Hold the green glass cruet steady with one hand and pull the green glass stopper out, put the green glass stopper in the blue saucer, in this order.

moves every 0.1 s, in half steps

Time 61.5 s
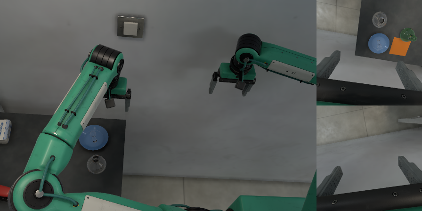C555 R591721422500600501400500500110e680672390 L489716394500600500400500500110e461671306

R503498496 L503498496500500500460
R497500493502504504500 L497500495502492499460
R488504488502512510500 L489504490505482497460
R476508478503520516500 L479510483510470498477
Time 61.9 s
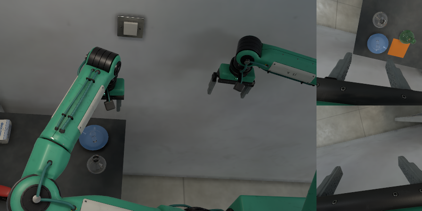C555 R589722420495600502400495506110e681672390 L487717393501600502400501491057e460674304

R468510471504528522500 L467514478514456496500
R466510470503530525500 L466514476513452494500
R469510473500526524500 L473514480512458492500e477628498
R474510477500524522500 L477512484510464493500e484660523
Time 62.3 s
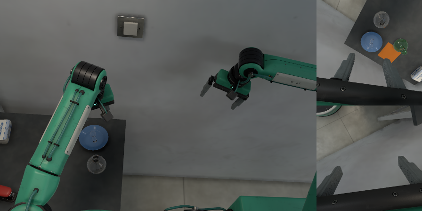C555 R582724414478597506406477526110e685674390 L480720389504599513409509459055e454697299

R474510479499522521500 L478514486508466494500e498654534
R472510478499524521500 L474516483509462491500e508614516
R467510472497528526500 L468516480510454489500e509582491
R462512467496530529500 L464518475511450486500e509566473
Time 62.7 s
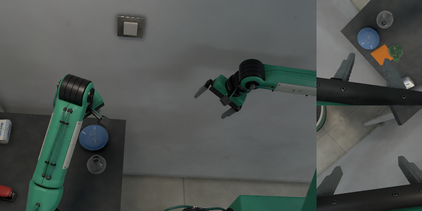C555 R574727409463592510419463544110e688676391 L473724386506597522427520434055e455726303

R458514467494532534500 L461520474512446483500e512566470
R450518464490536540500 L452526474513436476500e517570461
R442520461486540544500 L448530474515428471500e518562445
R438522458483542548500 L444534471515426466500e518546427
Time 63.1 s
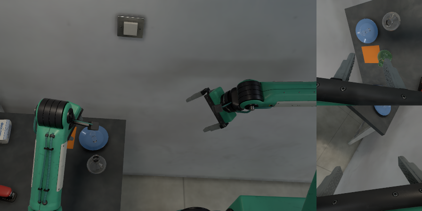C555 R562731401440579516449447568110e689679392 L462731380510593536473538411055e459741294

R438524458479540550500 L444536471513428463500e519534418
R439524460477534549500e485574520 L445534473513430458500e522534430
R441526464473530550500 L447536477513432456500e529550453
R438528467469530552500 L447540481512432455500e535562470
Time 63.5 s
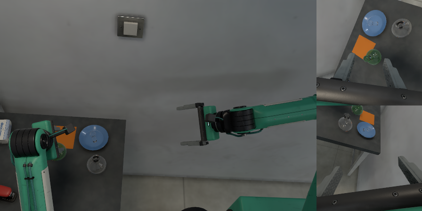C555 R549737393420556521488451586110e686695396 L450740374515584552534545418055e464750279

R439528469469526552500 L449542486511436453500
R439530474468524553500 L451548490510438447500
R443530478467520551500 L459550497508442447500
R449530486469514546500 L470548507508450452500
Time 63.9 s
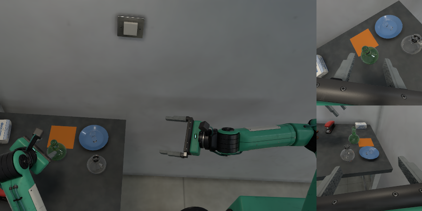C555 R536743388407529523517476596110e679738393 L439751373519573565581526448055e472764276

R458528491475510541500e462672425 L482542513506458457500
R467524496479508534500e463648418 L491536518504466463500
R473520499482506526500e467612425 L498526519503474470500
R480516500487502519500e472580440 L503520516503480479500
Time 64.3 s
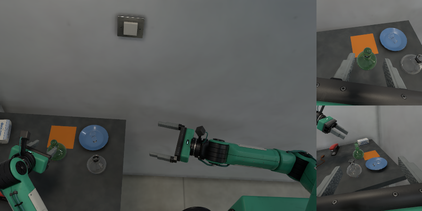C555 R530748388404510525525496597110e671768377 L438757377520566572595505469055e477770278

R483514501493502512500e479556457 L499522512503486483500
R495498498503500496500e503486512 L492504497500500500500
R501494497505500491500
hold
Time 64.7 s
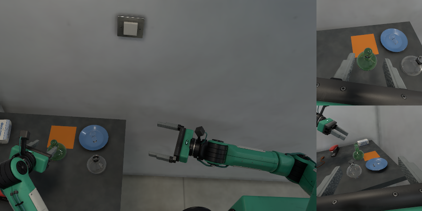C555 R529748388404510525525496597110e671770375 L438757377519566572595506470055e477770278

hold
L499502498
L497502499500500500500
Le494488487
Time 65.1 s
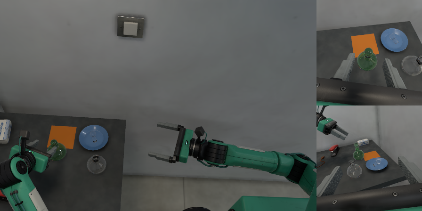C555 R529748388404510525525496597110e671770375 L437758377519567572595506469055e477770278

Le492482479
Le491480482
L507492497
hold
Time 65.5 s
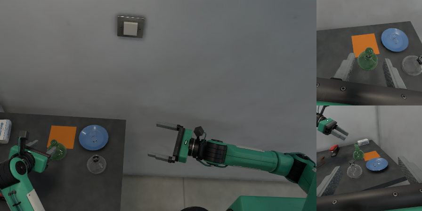C555 R529748388404511525525496597110e671770376 L437758377519566572595506470055e476767274

hold
hold
R501500497 L501498497
hold
R502500499e498498496 Le502496499
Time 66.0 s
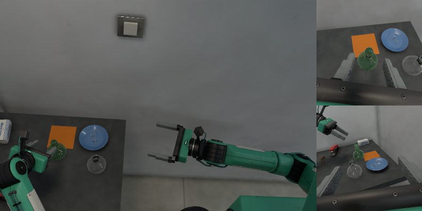C555 R529748388404511525525496597110e671770375 L437758377519566572595506470055e476767274

R502500499e498496492 Le504492498
Re500496487 Le506488499
Re499496485 Le508486498
R503500496e500494482 Le510484498
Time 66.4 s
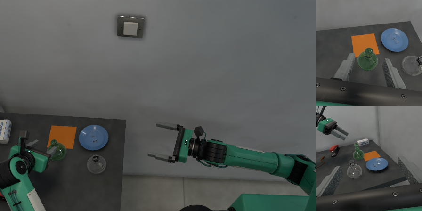C555 R528748388404511525525496597110e671769373 L437758377519566572595506469055e477765274

Re500494480 Le510482498
Re500492478 L502500499e512480497
Re500488476 Le512476497
Re500484476 Le514474496
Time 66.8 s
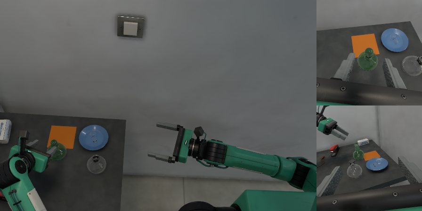C555 R529748388404511525525496597110e672768368 L437758377519566572595506469055e480760273

Re500482476 Le514474496
Re500480478 Le514474498
Re500478478 Le513472498
Re500478478 Le513472498
